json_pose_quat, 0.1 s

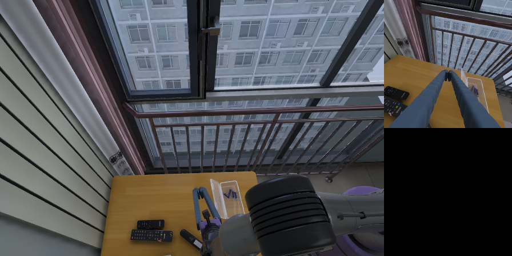R 635 -202 897, 11 -70 -71, -99 -17 1, 0. Camera 652 166 2054, 1 -54 -84, -100 2 -3
{"arm": {"position": [0.635, -0.202, 0.897], "rotation": [0.250, 0.706, -0.595, 0.291], "gripper": 0.000}}

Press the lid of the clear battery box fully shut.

{"arm": {"position": [0.628, -0.197, 0.866], "rotation": [0.249, 0.707, -0.594, 0.291]}}
